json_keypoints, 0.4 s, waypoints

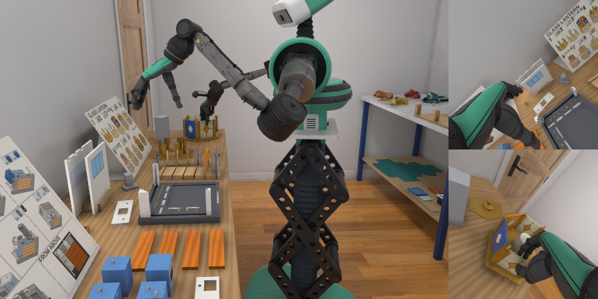R 503 -367 99, 5 -6 -100, 60 -80 7, 16, tips 15 31 124, 23 62 125, 6 63 125, -10 39 64, -21 39 57. L 398 447 337, -1 0 -100, -99 -14 1, 96, tips 15 12 123, 21 -106 124, 4 -106 125, -13 -107 122, -28 -104 102. Base. Camera -20 1393 513, 23 -93 -30, -97 -23 -2
{"right": {"points": [496.8, -360.6, 218.6, 491.7, -353.1, 97.6, 513.4, -381.7, 100.3], "thumb": [15.1, 31.4, 124.1], "index": [23.3, 62.1, 125.3], "middle": [6.1, 62.7, 125.3], "ring": [-9.6, 39.0, 63.6], "little": [-21.2, 39.5, 57.5]}, "left": {"points": [399.5, 446.3, 456.7, 340.7, 438.9, 337.3, 455.6, 454.9, 336.1], "thumb": [15.1, 12.0, 123.1], "index": [21.1, -105.7, 124.2], "middle": [4.0, -106.2, 125.3], "ring": [-12.5, -106.9, 121.5], "little": [-28.1, -104.4, 102.2]}, "base": [0.0, 0.0, 0.000]}

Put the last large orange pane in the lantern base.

{"right": {"points": [496.2, -361.3, 227.2, 491.1, -353.7, 106.2, 512.9, -382.5, 108.9], "thumb": [15.4, 31.2, 124.2], "index": [24.2, 62.9, 125.3], "middle": [6.1, 62.8, 125.2], "ring": [-10.4, 40.4, 65.4], "little": [-20.9, 39.6, 58.5]}, "left": {"points": [399.5, 446.5, 456.7, 340.7, 439.0, 337.3, 455.6, 455.0, 336.1]}, "base": [0.0, 0.2, 0.000]}
